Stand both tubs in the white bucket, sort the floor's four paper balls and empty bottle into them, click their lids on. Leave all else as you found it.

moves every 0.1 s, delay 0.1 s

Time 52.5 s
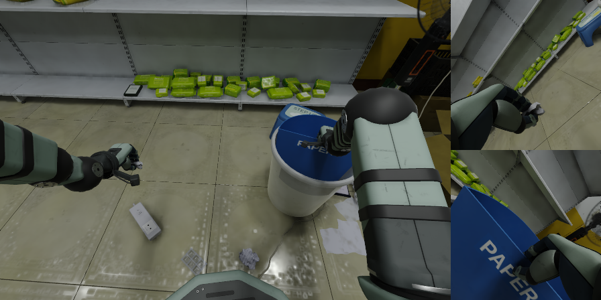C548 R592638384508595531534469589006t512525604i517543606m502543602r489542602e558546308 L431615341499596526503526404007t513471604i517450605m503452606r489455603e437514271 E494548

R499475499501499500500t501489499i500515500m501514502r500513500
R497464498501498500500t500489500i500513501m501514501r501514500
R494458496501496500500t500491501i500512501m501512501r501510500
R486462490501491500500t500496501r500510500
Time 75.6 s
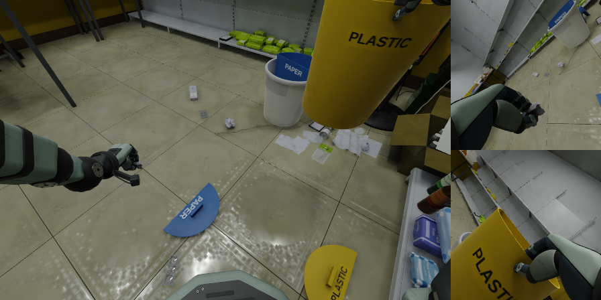C548 R600531385512583555517444581000t513529604i518543605m504541603r490541602e567508270 L431615341499597526502526404007t513471604i517450605m503452606r489455603e436514271 E494548

B488534497
B484542496
B482550495
B480556495
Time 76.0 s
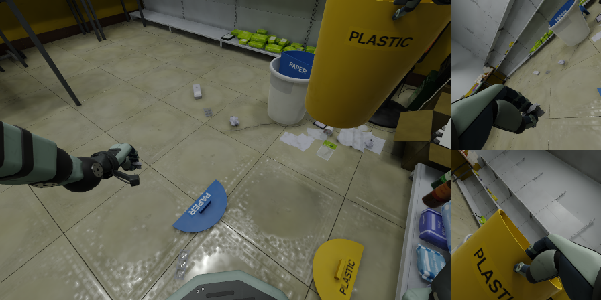C548 R600531384513583555517444581000t513529604i518543605m504541603r490540602e567508270 L431615341499597526503526404007t513471604i517450605m503452606r489455603e436514271 E494548

B478560495
B477562494
B477563493
B478562494
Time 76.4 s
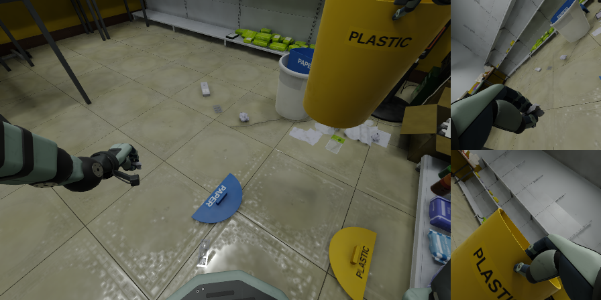C548 R600530384513583555517444581000t513529604i518543605m504541603r490540602e567508270 L431615341499596526503526404007t513471604i517450605m503452606r489455603e436514271 E494548

B479559495
B481553495
B484545495
B486538496
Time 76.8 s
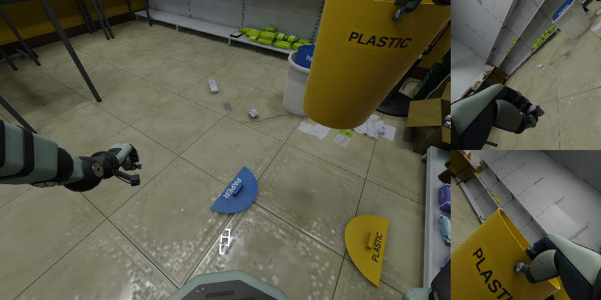C548 R600530385513583555517444581000t513529604i518543605m504541603r490541602e568508271 L432615341499596526503526404007t513471604i517450605m503452606r489455603e437514272 E494548

B490528498
B494517499
B498507499
B502505495
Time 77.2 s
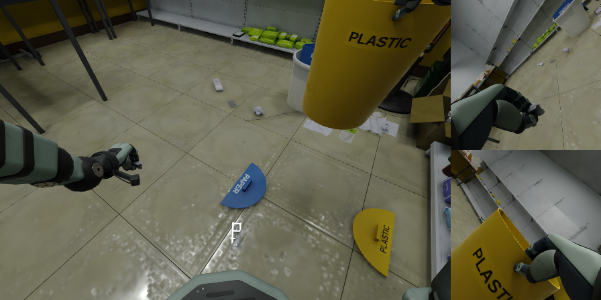C548 R600530385513583555517444581000t513529604i518543605m504541603r490541602e568508271 L432615341499596526503526404007t513471604i517450605m503452606r489455603e437514272 E494548

B508511489
B514521481
B519530474
B524537467
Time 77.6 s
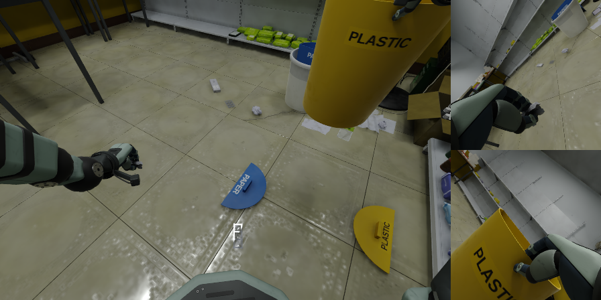C548 R600531385512583555517444581000t513529604i518543605m504541603r490540602e566509271 L431615341499596526502526404007t513471604i517450605m503452606r489455603e436514272 E494548

B529542461
B533547456
B536552452
B539555449
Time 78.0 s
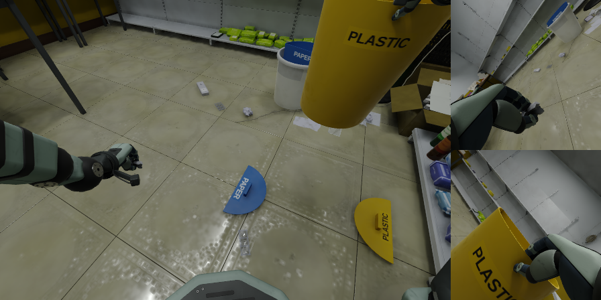C548 R600531385512583555517444581000t513529604i518543605m504541603r490541602e567508271 L431615341499596526503526404007t513471604i517450605m503452606r489455603e436514272 E494548

Rt502533481r501493495 B540555448
B540556447
B539555448
B536552451
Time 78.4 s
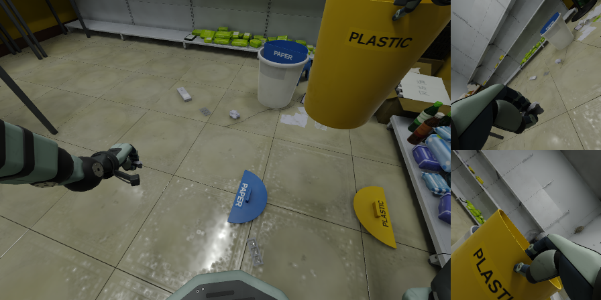C548 R600531385513583555517444581000t513529604i518543605m504541603r491540601e567508271 L431615341499596526502526404007t513471604i517450605m503452606r489455603e436514271 E494548

B534549454
B531545459
B527539464
Rr500494496 B521531471
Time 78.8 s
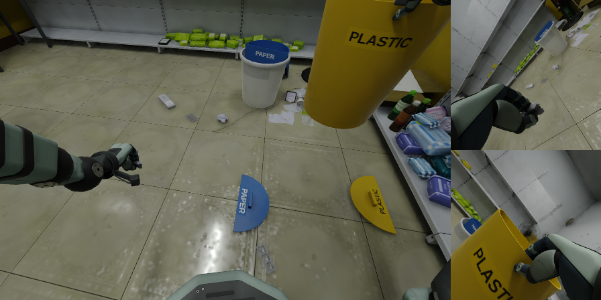C548 R600530385513583555517444581000t513529604i518543605m504541603r491540601e567508270 L431615341499596526503526404007t513471604i517450605m503452606r489455603e437514271 E494548

B516523478
B510515486
B504507494
B504504499
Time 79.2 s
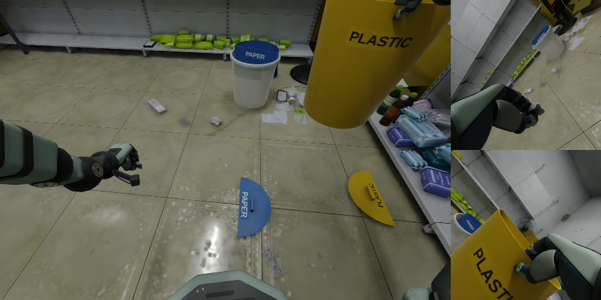C548 R600530384513583555517444581000t513529604i518543605m504541603r490541601e568508270 L431615341499597526503526404007t513471604i517450605m503452606r489455603e437514271 E494548

B510507499
B518513497
Ri498485493m500494496r501495497 B526519497
B533525496
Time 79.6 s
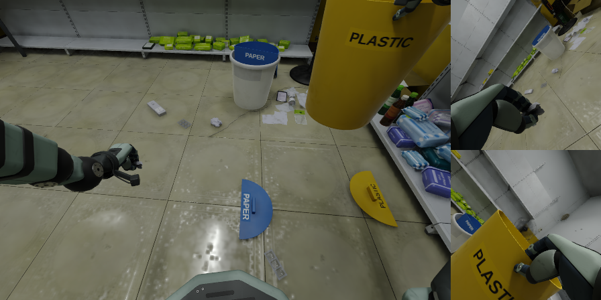C547 R600531385512583555517444581000t513529604i518543605m504541603r490541601e567509271 L431615341499596526503526404007t513471604i517450605m503452606r489455603e436514272 E494548

B539529495
B544533494
B550536493
B553538493
